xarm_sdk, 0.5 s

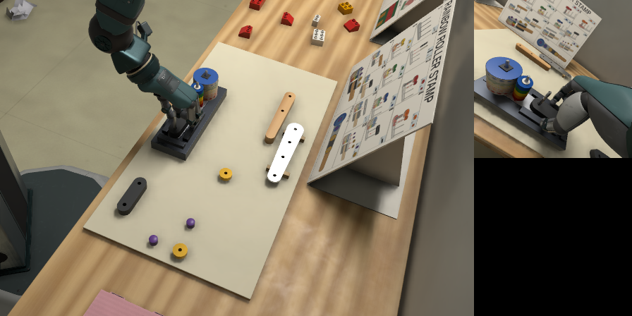R 399 -142 56, 9 12 -99, 80 -61 0, 21, tips 15 22 124, 15 72 125, 7 44 73. Base. Camera 289 -805 763, 22 59 -78, 97 -24 10
arm.set_servo_cartesian([399.1, -142.3, 56.3, 180.0, -8.4, 52.7])
arm.set_gripper_position(182)
arm.move_thumb(14.6, 22.2, 124.0)
arm.move_index(15.4, 72.0, 125.2)
arm.move_middle(6.6, 43.6, 73.1)
base.move(0.0, 0.0, 0.0)

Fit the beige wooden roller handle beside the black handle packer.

arm.set_servo_cartesian([399.4, -142.5, 103.8, 180.0, -8.3, 52.6])
arm.set_gripper_position(190)
arm.move_thumb(14.7, 22.0, 124.1)
arm.move_index(15.4, 72.1, 125.3)
arm.move_middle(6.6, 43.5, 74.1)
base.move(0.2, 0.0, 0.0)
